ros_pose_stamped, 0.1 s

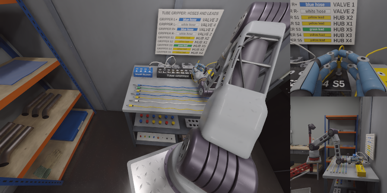R 822 -438 96, 93 -36 13, -36 -93 3, 0, tips 18 -6 147, 18 7 144, -18 12 147, -18 -12 146. Camera 287 166 501, 64 -20 -74, -30 -95 0
pose: {position: {x: 0.8219, y: -0.4375, z: 0.0958}, orientation: {x: 0.650, y: -0.110, z: 0.737, w: 0.150}}
gripper: {position: 0.0000}
thumb: {thumb_x: 0.0184, thumb_y: -0.0059, thumb_z: 0.1469}
index: {index_x: 0.0184, index_y: 0.0069, index_z: 0.1440}
middle: {middle_x: -0.0184, middle_y: 0.0124, middle_z: 0.1465}
ring: {ring_x: -0.0184, ring_y: -0.0119, ring_z: 0.1464}

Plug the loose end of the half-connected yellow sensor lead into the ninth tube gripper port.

pose: {position: {x: 0.8219, y: -0.4374, z: 0.0863}, orientation: {x: 0.651, y: -0.110, z: 0.736, w: 0.150}}
thumb: {thumb_x: 0.0184, thumb_y: -0.0039, thumb_z: 0.1456}
index: {index_x: 0.0184, index_y: 0.0053, index_z: 0.1439}
middle: {middle_x: -0.0184, middle_y: 0.0083, middle_z: 0.1446}
ring: {ring_x: -0.0184, ring_y: -0.0075, ring_z: 0.1448}
